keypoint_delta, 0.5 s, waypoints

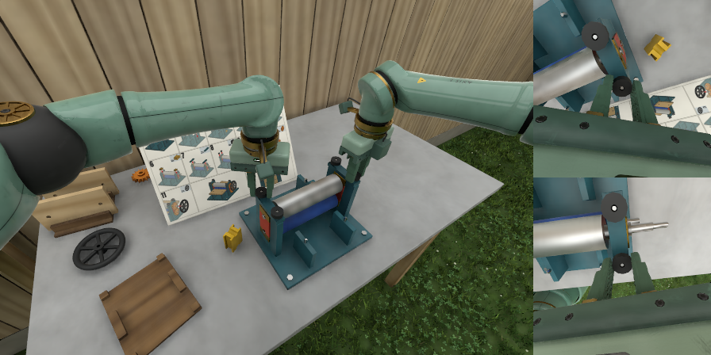R 211 392 432, 1 100 2, 80 -2 60, 26. L -12 393 377, 0 100 0, -99 0 12, 26. Base. Head -6 43. Camera 563, 0 68 73, 100 0 0

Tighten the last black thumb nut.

R500500500517499529484500469 L500501500537499512462499487 B500500500
